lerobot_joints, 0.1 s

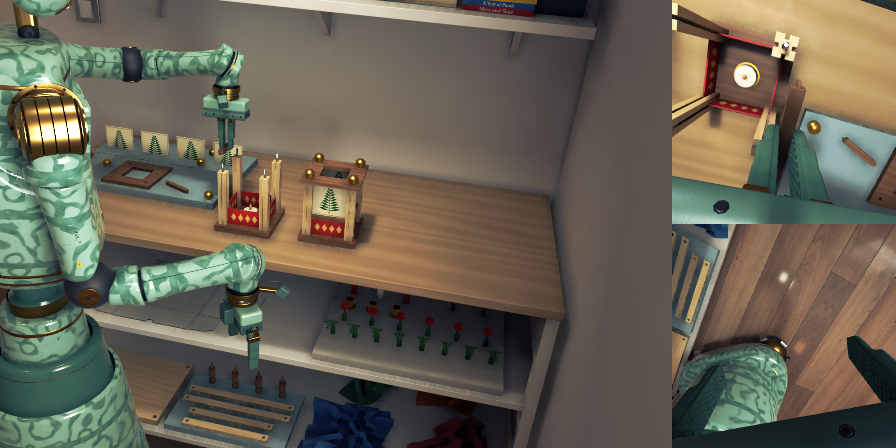R joints 6 -1 11 100 136 123 126, 370 -297 721, 0 0 -100, 0 -100 0, 110. L joints 78 36 -69 94 122 -124 -31, 503 180 991, -3 -5 -100, -79 62 -1, 11. Torso joints 347. Base. Camera -17 -1366 1625, 43 77 -47, 89 -46 6
{"right_j1.pos": 6.1, "right_j2.pos": -1.5, "right_j3.pos": 11.4, "right_j4.pos": 99.6, "right_j5.pos": 136.1, "right_j6.pos": 122.7, "right_j7.pos": 126.0, "right_grip.pos": 100, "left_j1.pos": 78.1, "left_j2.pos": 36.1, "left_j3.pos": -68.8, "left_j4.pos": 94.0, "left_j5.pos": 122.0, "left_j6.pos": -123.5, "left_j7.pos": -30.8, "left_grip.pos": 10, "t1.pos": 346.8, "forward.pos": 0.0, "left.pos": 0.0, "turn_left.pos": 0.0}

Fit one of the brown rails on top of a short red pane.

{"right_j1.pos": 6.1, "right_j2.pos": -1.5, "right_j3.pos": 11.4, "right_j4.pos": 99.6, "right_j5.pos": 136.1, "right_j6.pos": 122.7, "right_j7.pos": 125.9, "right_grip.pos": 100, "left_j1.pos": 78.0, "left_j2.pos": 33.2, "left_j3.pos": -69.4, "left_j4.pos": 92.7, "left_j5.pos": 120.5, "left_j6.pos": -122.7, "left_j7.pos": -30.3, "left_grip.pos": 0, "t1.pos": 346.8, "forward.pos": 0.0, "left.pos": 0.0, "turn_left.pos": 0.0}
